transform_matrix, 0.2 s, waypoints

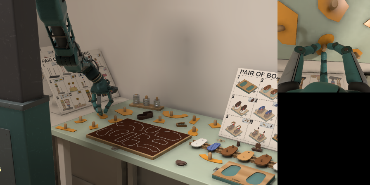R 555 130 787, 0 0 -100, -79 61 0, 22, tips 0 -19 153, 17 10 153, -17 10 153. Base. Camera -864 -850 1349, 85 46 -27, 47 -88 -1
matrix: -0.608 -0.794 0.001 0.555 -0.794 0.608 0.000 0.130 0.000 -0.001 -1.000 0.787; gripper: 0.022; thumb: 0.000 -0.019 0.153; index: 0.017 0.010 0.153; middle: -0.017 0.010 0.153
base: 0.000 0.000 0.000

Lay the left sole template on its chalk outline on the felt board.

matrix: -0.607 -0.794 0.002 0.555 -0.794 0.607 0.000 0.130 -0.002 -0.002 -1.000 0.783; gripper: 0.013; thumb: 0.000 -0.013 0.151; index: 0.010 0.006 0.150; middle: -0.010 0.006 0.150
